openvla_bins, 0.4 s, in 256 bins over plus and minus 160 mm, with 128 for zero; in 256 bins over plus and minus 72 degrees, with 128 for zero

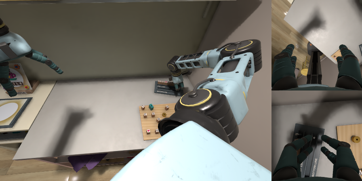R 313 -28 783, 39 59 71, 2 76 -65, 22, tips 19 -20 131, 19 19 131, -19 19 131, -19 -19 131. L -320 -41 342, 0 66 76, 68 -56 48, 112, tips 19 66 131, 19 -66 131, -19 -66 131, -19 66 131. Base. Camera 1458, 0 -65 -76

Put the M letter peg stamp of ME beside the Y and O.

109 181 82 129 122 111 53 128 128 128 128 128 128 128 128 128 128 128 128 128 128 128 128 128 128 255 128 128 128 128 128 128 128 128 128 128 128 128 128 128 128
